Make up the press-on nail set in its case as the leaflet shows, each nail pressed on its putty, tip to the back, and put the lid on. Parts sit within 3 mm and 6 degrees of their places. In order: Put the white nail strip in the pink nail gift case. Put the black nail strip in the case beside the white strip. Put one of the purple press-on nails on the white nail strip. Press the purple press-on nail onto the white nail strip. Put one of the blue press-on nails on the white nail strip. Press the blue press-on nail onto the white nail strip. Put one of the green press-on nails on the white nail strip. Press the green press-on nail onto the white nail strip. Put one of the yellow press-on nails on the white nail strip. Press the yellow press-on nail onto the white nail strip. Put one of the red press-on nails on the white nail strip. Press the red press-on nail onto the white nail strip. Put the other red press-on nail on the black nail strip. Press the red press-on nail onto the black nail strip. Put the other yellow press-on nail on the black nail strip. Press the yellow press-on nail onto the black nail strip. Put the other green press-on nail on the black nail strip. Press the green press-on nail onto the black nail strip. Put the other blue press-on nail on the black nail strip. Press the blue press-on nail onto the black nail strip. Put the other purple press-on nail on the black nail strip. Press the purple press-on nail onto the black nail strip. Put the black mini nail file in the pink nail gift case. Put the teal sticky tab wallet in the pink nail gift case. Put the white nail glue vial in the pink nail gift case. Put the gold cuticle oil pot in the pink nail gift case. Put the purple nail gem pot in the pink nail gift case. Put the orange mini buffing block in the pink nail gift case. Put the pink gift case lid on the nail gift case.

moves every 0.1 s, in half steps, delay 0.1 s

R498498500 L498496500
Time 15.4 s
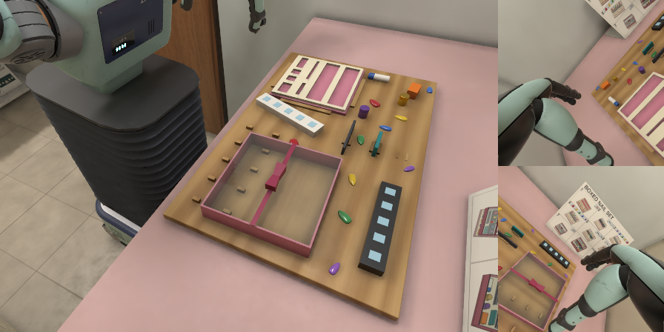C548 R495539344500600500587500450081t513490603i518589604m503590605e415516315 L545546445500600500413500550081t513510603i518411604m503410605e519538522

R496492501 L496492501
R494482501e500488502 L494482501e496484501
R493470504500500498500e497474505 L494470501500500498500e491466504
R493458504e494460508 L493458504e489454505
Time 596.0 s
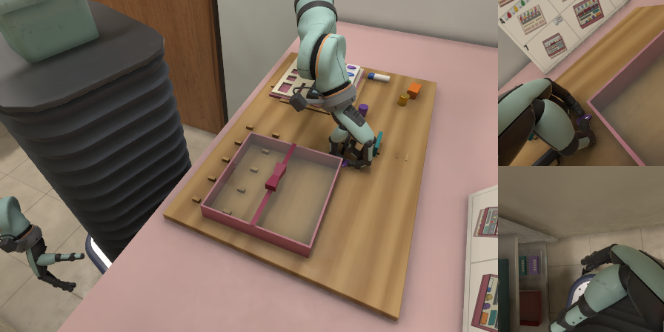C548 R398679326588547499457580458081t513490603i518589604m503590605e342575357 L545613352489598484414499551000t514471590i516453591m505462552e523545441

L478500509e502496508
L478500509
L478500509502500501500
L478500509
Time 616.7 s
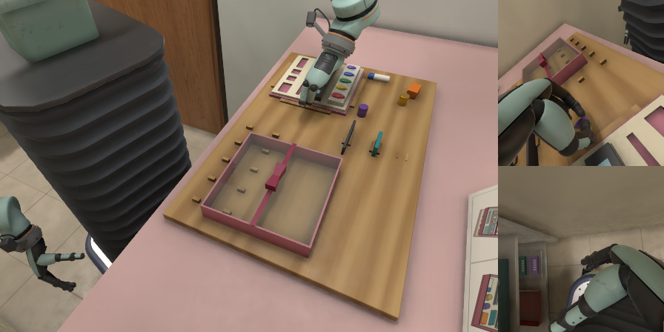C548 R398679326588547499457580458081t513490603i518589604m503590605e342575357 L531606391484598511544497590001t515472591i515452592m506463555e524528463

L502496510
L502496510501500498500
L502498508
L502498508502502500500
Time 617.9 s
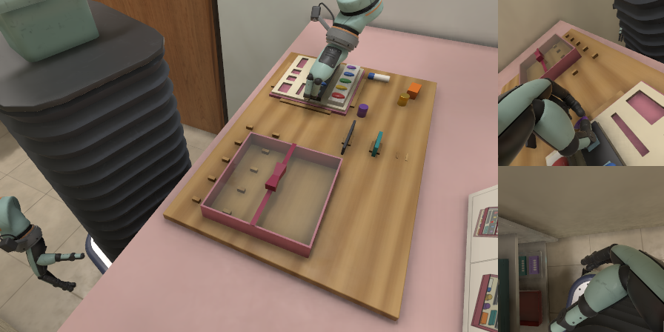C548 R398679326588547499457580458081t513490603i518589604m503590605e342575357 L534606397486598514544494589001t515472591i515452592m506463555e523526466

L502498510
L502498508
L504496509
L504496509502500500500
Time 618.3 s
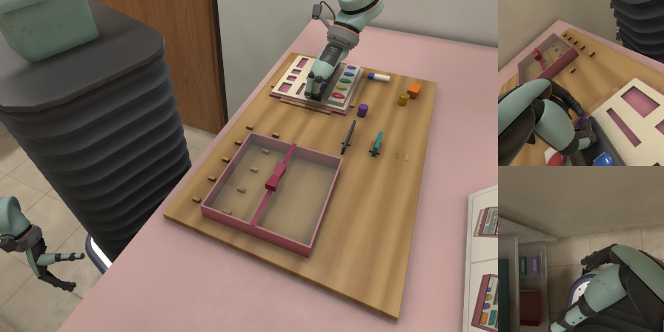C548 R398679326588547499457580458081t513490603i518589604m503590605e342575357 L535606399486598515545493589001t515472591i515452592m506463555e523526466

L502498510
L502498510
L502498508501500498500
L501496506
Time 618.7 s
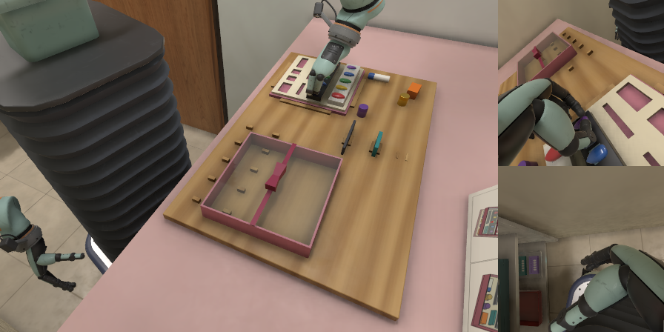C548 R398679326588547499457580458081t513490603i518589604m503590605e342575357 L536606402486598515545492589001t515472591i515452592m506463555e522525467

L501496504
L500496502
hold
hold
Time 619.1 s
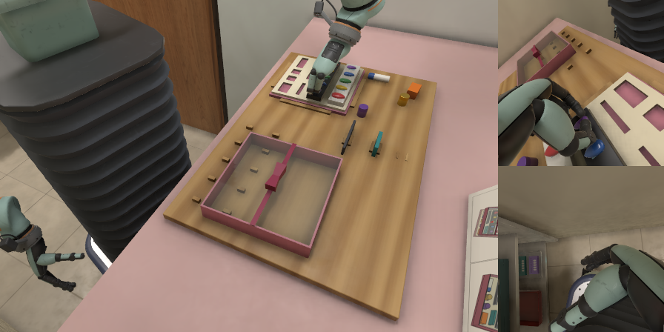C548 R398679326588547499457580458081t513490603i518589604m503590605e342575357 L537606403487598516545492589001t515472591i515452592m506463555e522525467

hold
L500500498
L500504498
L500504498
L498504499
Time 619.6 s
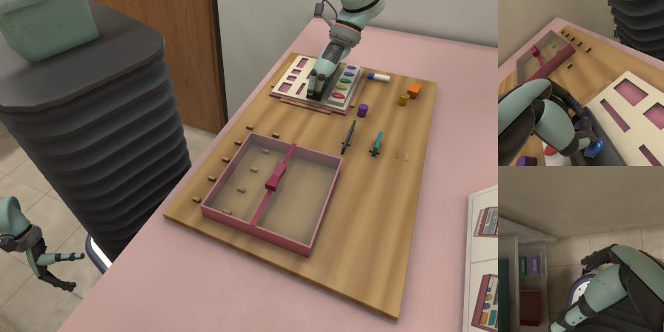C548 R398679326588547499457580458081t513490603i518589604m503590605e342575357 L537607402487598516545492589001t515472591i515453592m506463555e522526467

hold
L498500499t500495498i501504498
Lt500495497i501505498
Lt500494497m500499499
L500498498t500493497i501506497
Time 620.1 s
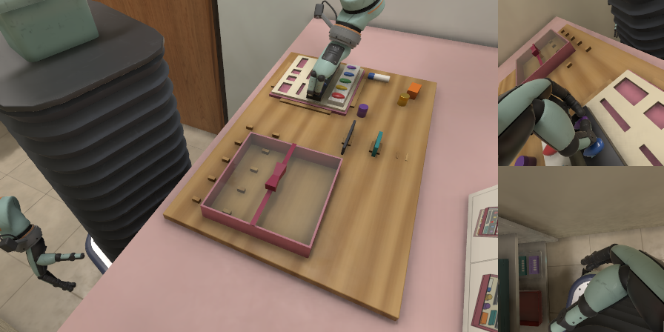C548 R398679326588547499457580458081t513490603i518589604m503590605e342575357 L537608402487598516545492589002t515472591i516453591m506463554e522526467

hold
Lm500500499
L498498500
hold
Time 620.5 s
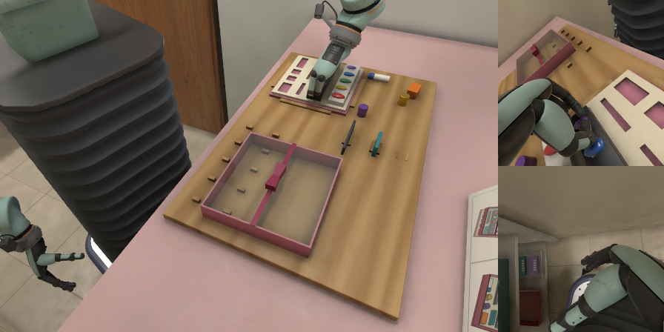C548 R398679326588547499457580458081t513490603i518589604m503590605e342575357 L537608402487598516545492589002t514472591i516453591m506462553e522526467

L500498498
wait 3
Lt501495498i501504498
Lt500498499i500502499
Lt500501500i500499500
Lt500502500i500498500
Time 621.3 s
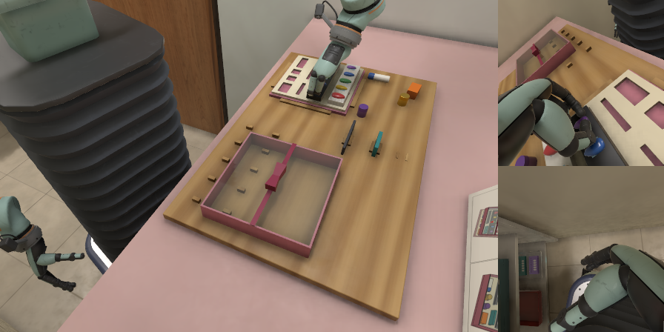C548 R398679326588547499457580458081t513490603i518589604m503590605e342575357 L537608402487598516545492589002t514472591i516453592m506462553e522526467

Lt500503500i500497500
Lt500503500i500497500
Lt500506501i499493500m500500501
L498496500t500503500m500501505
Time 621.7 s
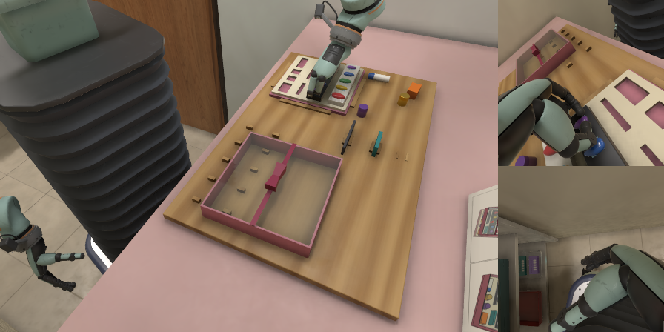C548 R398679326588547499457580458081t513490603i518589604m503590605e342575357 L537608402487598516545492589006t514475591i516450591m506462553e522526467

Lt500501500i498494501m500500505
Lm500500505
Lt500499500i499499501m500500505
hold
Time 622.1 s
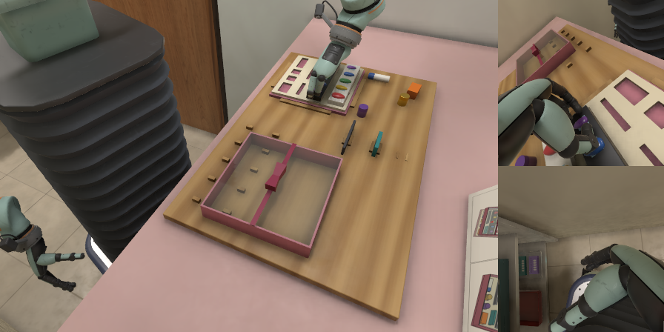C548 R398679326588547499457580458081t513490603i518589604m503590605e342575357 L537607402487598516545492589011t514477591i514444591m506463559e522526467

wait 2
Lm500500501
hold
L498494499
L498482499500500502500i500501500
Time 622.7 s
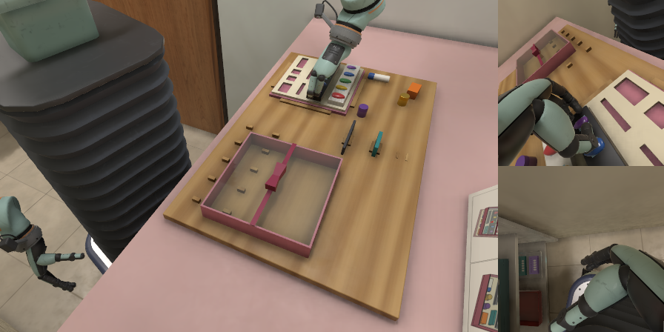C548 R398679326588547499457580458081t513490603i518589604m503590605e342575357 L537607402487598516545492589010t514476591i514444592m506463562e522526467

L499474496499500502500
L504480489495500503500
L506490482491500504500
L508494480489500505500
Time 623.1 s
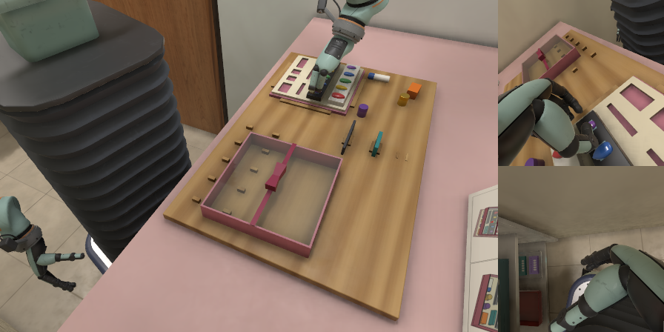C548 R398679326588547499457580458081t513490603i518589604m503590605e342575357 L538604400484598512545496589010t514476591i514445592m506463562e523526467

L508496480489500505500
L503498487493500504500
hold
hold
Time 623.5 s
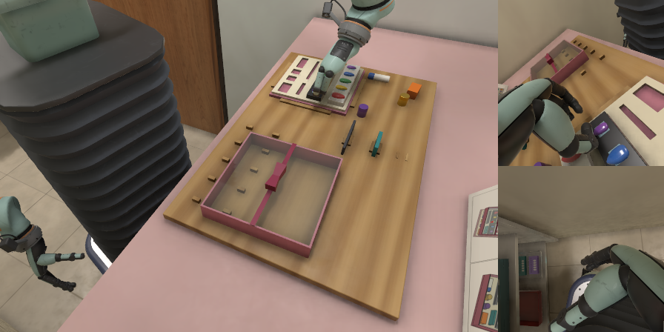C548 R398679326588547499457580458081t513490603i518589604m503590605e342575357 L539604397482598507545502589010t514476591i514445592m506463562e523528465

hold
L494500501
L489504505
L485504506
L484506504
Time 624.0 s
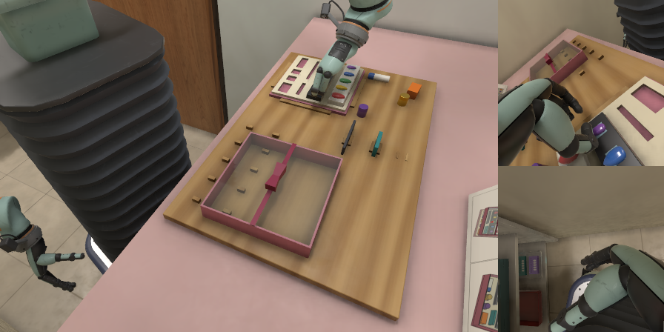C548 R398679326588547499457580458081t513490603i518589604m503590605e342575357 L538605398482598507545502589010t514476591i514445592m506463562e522528466

L490506502
L496506501
L500508500
L500508498
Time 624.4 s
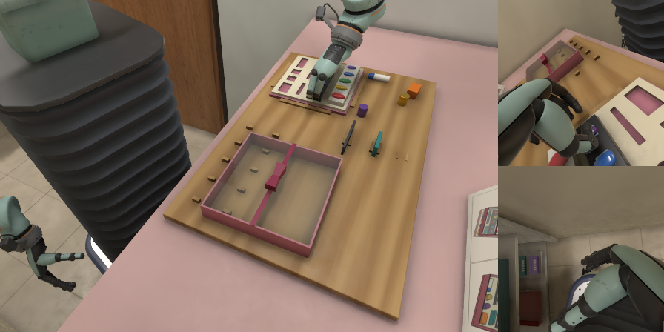C548 R398679326588547499457580458081t513490603i518589604m503590605e342575357 L536606398482598507545502589009t515476590i514445592m506463562e522529466

L498508499
hold
hold
L498488499
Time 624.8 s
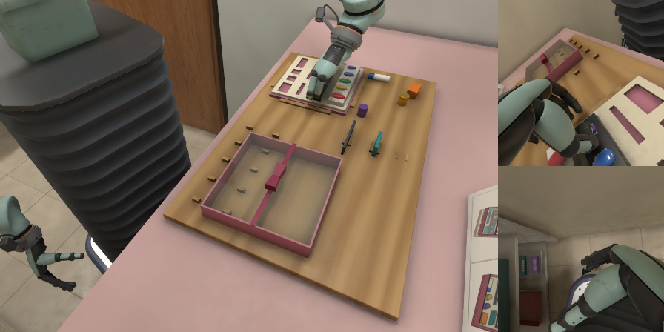C548 R398679326588547499457580458081t513490603i518589604m503590605e342575356 L536607398482598507545502589009t515476589i514445592m506463562e522529466

L498472499
L500466498
L498468500
L496478499
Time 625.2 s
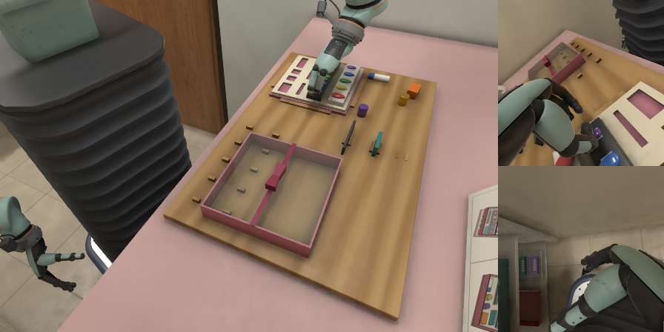C548 R398679326588547499457580458081t513490603i518589604m503590605e342575357 L536602398482598507545502589009t514476591i514445592m506463562e522525468

hold
hold
L500498500
hold
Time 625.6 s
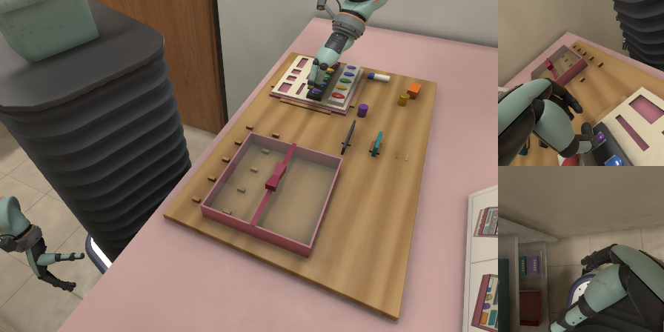C548 R398679326588547499457580458081t513490603i518589604m503590605e342575357 L536600398482598507545502589009t514476591i514445592m506463562e522525468

Lt500502503i499496504
Lt500511511i498486512
Lt500521514i498474513
Lt501528509i500474507
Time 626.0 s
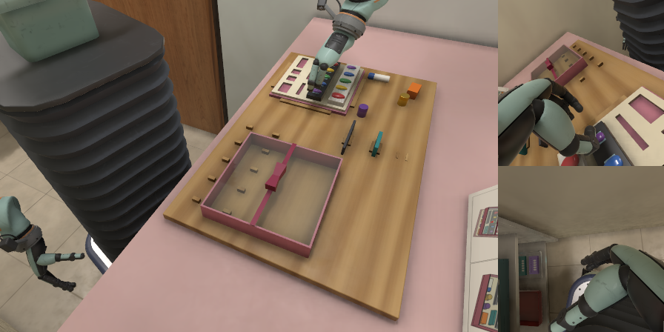C548 R398679326588547499457580458081t513490603i518589604m503590605e342575357 L536600398482598507545502589028t514487601i512430604m506463562e522525468

Lt500523503i501481500
Lt499513499
Lt498506499
hold
hold
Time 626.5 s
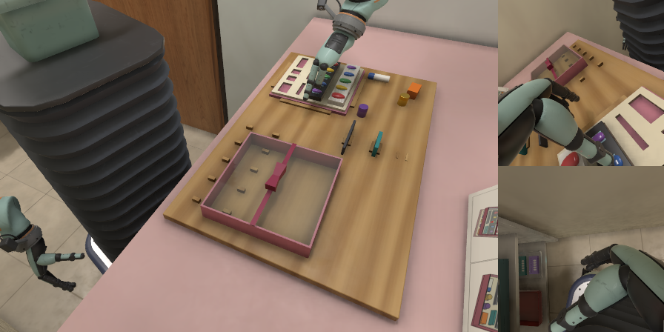C548 R398679326588547499457580458081t513490603i518589604m503590605e342575357 L536600398482598507545502589059t513510604i513412604m506463562e522525468

L502490491500490498500t500497501i500503501
L506484482499476496500t500491501i500508501
L509486475499462494500t500486501i500512501
L514492470499452494500t500488500i500510500
